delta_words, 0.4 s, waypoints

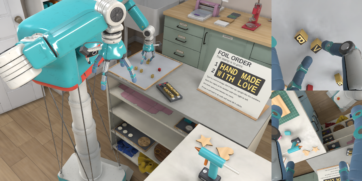R -70 466 696, 0 100 0, 37 0 93, 126, tips 0 -73 123, 72 0 123, 0 72 123, -72 0 123. L 97 942 1617, 1 100 0, 85 -1 -52, 26, tips 0 20 124, 92 0 112, 0 -20 123, -96 0 108. Base. Camera 990, 0 61 79, 100 -1 0

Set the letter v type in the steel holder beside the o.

R right 0 tipaway 0r500500500 L down 13 cw 1 open 1t500500500i503500496m500500500r500500500 B500500500
